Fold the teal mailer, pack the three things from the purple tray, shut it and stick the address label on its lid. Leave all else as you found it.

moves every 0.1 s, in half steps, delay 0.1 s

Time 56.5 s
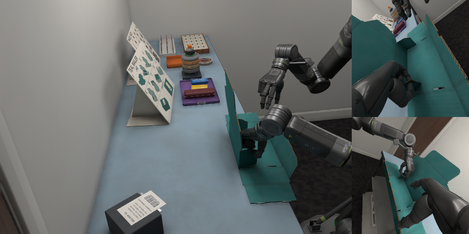C529 R580646527481595476442469425096t515488623i524605625m507606626r490540567l478539560e649656594 L552667476489599498531502405000t517463605i519449608m507454561r490458556l478458551e625640415

R486598509488490507500
R475586513486490509500
R457560514489492506500e513502500
R447532508497492503500e472500492
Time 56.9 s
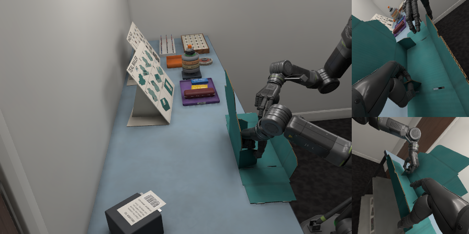C529 R576665529478592467448460424096t515488623i524605625m507606626r490540567l478539560e661658596 L552667475489599498531501405000t517463605i519449608m507454561r490458556l478458551e625640415

R436508498
R431498489503496497500
R432490473503498497500
R436486457506500498500
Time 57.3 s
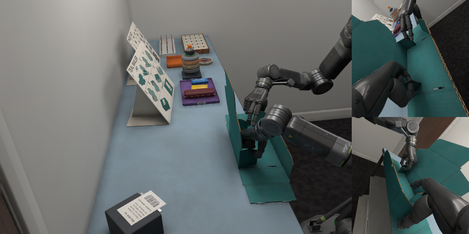C529 R565665528479592467451461422096t516487623i524605625m507606626r490540567l478539560e652657594 L552667475489599498531502405000t517463605i519449608m507454561r490458556l478458551e625640415

R453482440507508496500
R470478429509516495500
R496482423509526492500
R513488425509534492500t499502500e497520424
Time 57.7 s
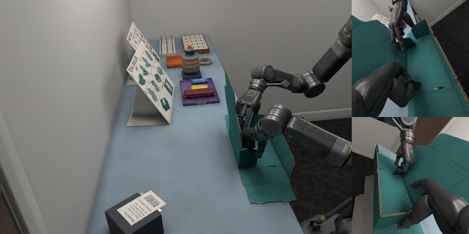C529 R557662515480595474442468425096t515487622i524605625m507606626r490540567l478539560e639656582 L552667475489599498531502405000t517463605i519449608m507454561r490458556l478458551e625640414

R526496440509534492500e514524432
R531502456508530494500e519518456
R531510472505524496500t502503501e515510487
R527508483502518499500t503504501e509502511
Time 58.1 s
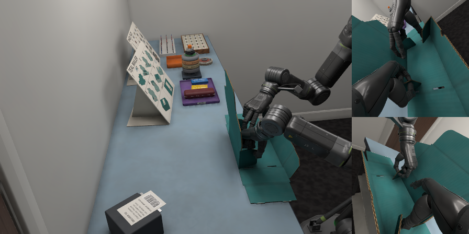C529 R563662506480596483427473437096t513489622i524605625m507606626r490540567l478539560e641660573 L552667475489599498531502405000t517463605i519449608m507454561r490458556l478458551e625640415

R514484504498510501500e493490532
R498454520495502504500e482482538
R487430529489496506500t502500500
R486424530484496506500
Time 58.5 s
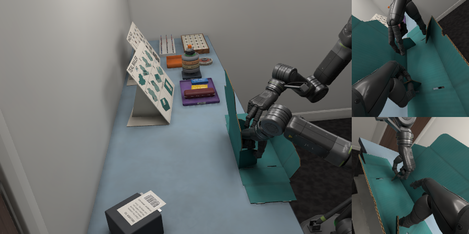C529 R564655508477595481425470441096t515493623i524605625m507606626r490540567l478539560e639657579 L552667475489599498531502405000t517463605i519449608m507454561r490458556l478458551e625640415

R492436540482500497500
R499460555482504484500t500496500
R507484569483506473500
R512500578483508467500t499497500
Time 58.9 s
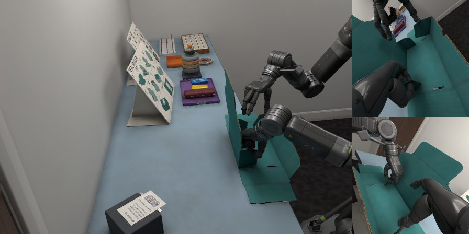C529 R564646518484594469422469446096t516489623i524605625m507606626r490540567l478539560e638655586 L552667475489599498531502405000t517463605i519449608m507454561r490458556l478458551e625640415

R517508584485510466500
R520514587485512469500
R523520595484512471500e552500545
R528528601483512473500e565502545
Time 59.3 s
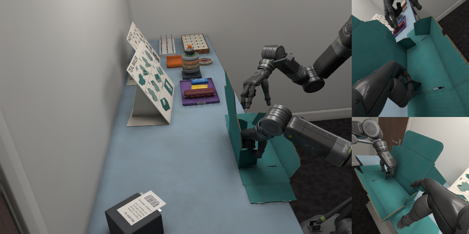C529 R569648535500591459413480455096t515488623i524605625m507606626r490540567l478539560e645654595 L552667475489599498531502405000t517463605i519449608m507454561r490458556l478458551e625640414

R532532605481512474500e571500545
R534532607481512474500e572496544
R532530605480512475500
R532532605480512475500
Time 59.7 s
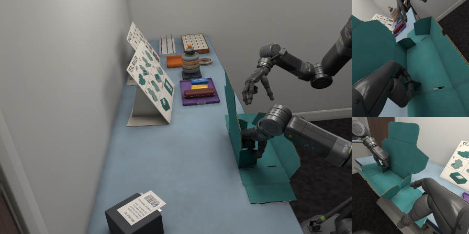C529 R576653553510585448408489463096t515488623i524605625m507606626r490540567l478539560e656654602 L552667475489599498532502405000t517463605i519449608m507454561r490458556l478458551e625640414

R532532605481512474500
R531536601483512476500
R525552578480514475500
R519572549478516477500
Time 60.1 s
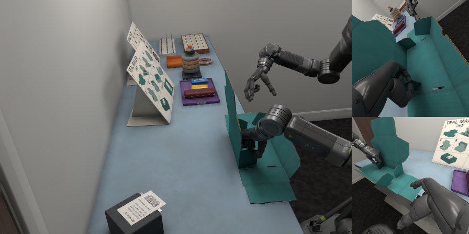C529 R583659573518575436404500472096t515488623i524605625m507606626r490540567l478539560e668651608 L552667475489599498532502405000t517463605i519449608m507454561r490458556l478458551e625640414

R515586524477516478500
R510588512479516481500
R503586497486510486500
R496576480e502522465
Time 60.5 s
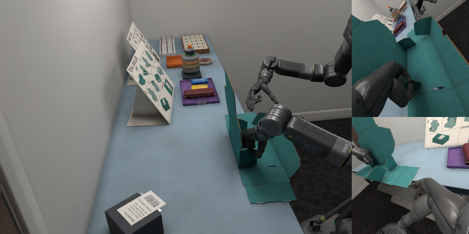C529 R586677577520560423402510482096t515488623i524605625m507606626r490540567l478539560e675655603 L552667475489599498532502405000t517463605i519449608m507454561r490458556l478458551e625640414

R493548457
R493522444
R494504458
hold
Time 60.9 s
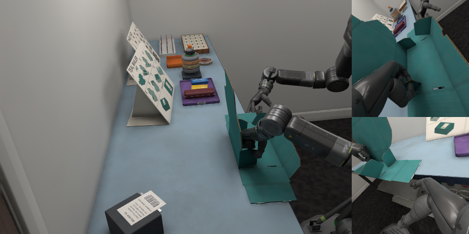C529 R586683569521560422402511482096t515488623i524605625m507606626r490540567l478539560e675658597 L552667475489599498532502405000t517463605i519449608m507454561r490458556l478458551e625640414

hold
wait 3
R493500498
hold
R493500498
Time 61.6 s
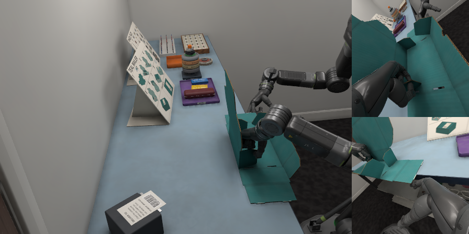C529 R585684569521560423402511482096t515488623i524605625m507606626r490540567l478539560e674658597 L552667475489599498532502405000t517463605i519449608m507454561r490458556l478458551e625640414

hold
hold
hold
Re505490519
Re511472548
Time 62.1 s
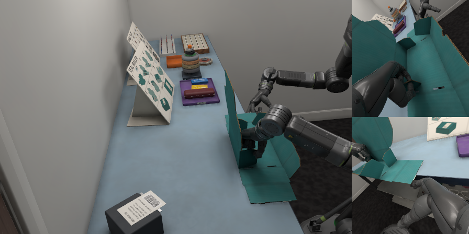C529 R585684569521560423402511482096t515488623i524605625m507606626r490540567l478539560e674658598 L552667475489599498532502405000t517463605i519449608m507454561r490458556l478458551e625640414

Re512456571
Re507446577
Re501442574
Re495440569
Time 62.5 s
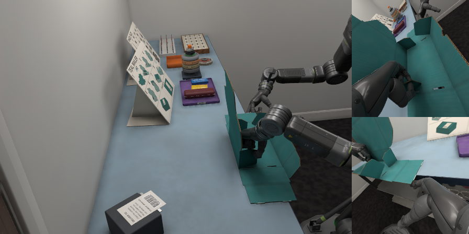C529 R585684569521560423402511482096t515488623i524605625m507606626r490540567l478539560e675648612 L552667475489599498532502405000t517463605i519449608m507454561r490458556l478458551e625640414

Re490438563
Re486438558
Re481438552
R493488498t500505501i500495501m499495500e483450540
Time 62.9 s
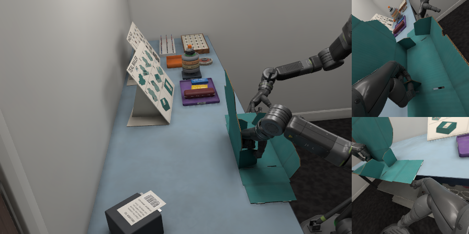C529 R585684569521560423402511482096t515488623i524605625m507606626r490540567l478539560e674639621 L552667475489599498532502405000t517463605i519449608m507454561r490458556l478458551e625640414

R486460496500502503500t500510501i500489501m499489500 L502530496
R481438490499502506500t500511501i500490500m500489500
R481426487498502507500t500505500i500494499m500496500 L501530494
R484428480498502510500t500504500i501500499m500496500
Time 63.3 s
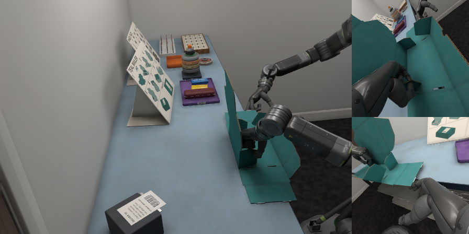C529 R583676568519560422402509483080t515499625i523592626m506595626r490540567l478539560e671629629 L552667475489599498532502405000t517463605i519449608m507454561r490458556l478458551e625640414

R490430472497504515500t500504501m500498500r500500499
R494436461498504523500t500516500i500494500m500491499r500500497l501500498
R499446449497506531500t501528499i499487501m500486499l501500497
R502458439498510535500t501527497i499486500m500486499r500500497
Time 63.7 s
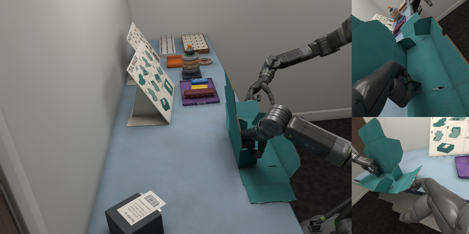C529 R581662562509561421401496485063t516511625i523588626m506589625r490540565l479539558e673627630 L552667475489599498531502405000t517463605i519449608m507454561r490458556l478458551e625640414

R505466434499512537500t499486499i501506499m500506500r500500502l500500502
R506474435501514536500i502513499r500500502l500500502
R505486439501516533500i502515499e517516489
R504494442501516530500i501509499r500500501l500500501
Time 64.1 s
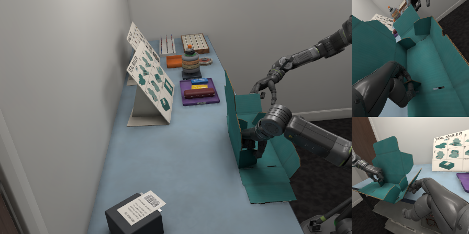C529 R582657552490561421403475493064t515510625i523588626m506589625r490540565l479539559e677628629 L552667475489599498531502405000t517463605i519449608m507454561r490458556l478458551e625640414

R505498439501518530500i501506499
R505500439504522530500i501502499
R502506439507528528500i501500500
R501510442510532525500i500497501
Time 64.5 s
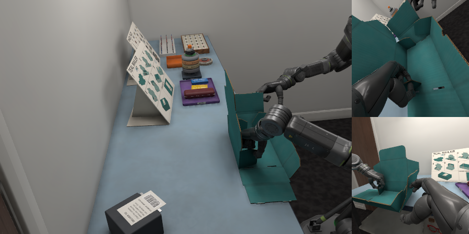C529 R582656540465557426412453506077t515502624i524598624m506592625r490540566l479539560e690650606 L552667475489599498531502405000t517463605i519449608m507454561r490458556l478458551e625640414

R498512444513534523500i500496501 L501530494
R496508444515532521500i500495501
R484500446514526514500i500495501
R471494449515518506500
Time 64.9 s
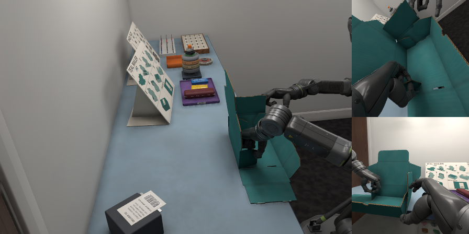C529 R582657531443555439422441519076t515502624i524595625m506592625r490540566l479539560e700660579 L552667475489599498531502405000t517463605i519449608m507454561r490458556l478458551e625640415

R456490456514506491500i500497500
R448492462512496483500i501497500e433522444
R451496468511494475500e420522472
R457500473511496473500t501501501e420518485
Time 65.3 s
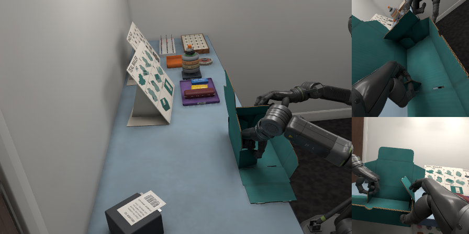C529 R575655523440561448422440519075t514501624i523591625m506592625r490540566l479539560e695664558 L552667475489599498531501405000t517463605i519449608m507454561r490458556l478458551e625640415

R469502479515500467500t501502501e423512488
R476504481518504462500e421510495
R483506483521504462500m500499501e411506508
R484510484521502462500t501503500e404504522
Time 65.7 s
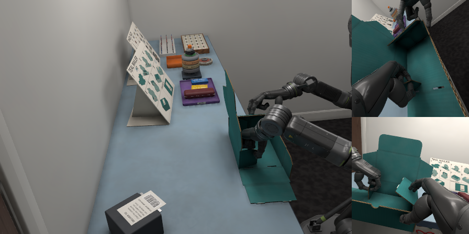C529 R570655519454576454412455515076t514501624i524590625m506593624r490540566l479539560e680667555 L552667475489599498531501405000t517463605i519449608m507454561r490458556l478458551e625640415

R488512489516500472500t501503500m500497501e430500521
Rt501503500i500501500m500496501e463498512
hold
Ri500501500m500496502
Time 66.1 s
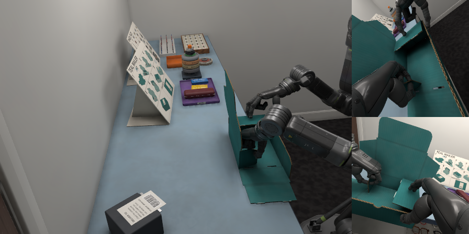C529 R569655518466586463406468513074t515502624i524590625m507593624r490540566l479539560e667667557 L552667475489599498531502405000t517463605i519449608m506454561r490458556l478458551e625640415

hold
R493508498501496489500t501501500i500495500m499494501e474498516
R489504499505492475500i500489500m499489500e429492540
R484498503506486464500i500488500m500488500e392480558
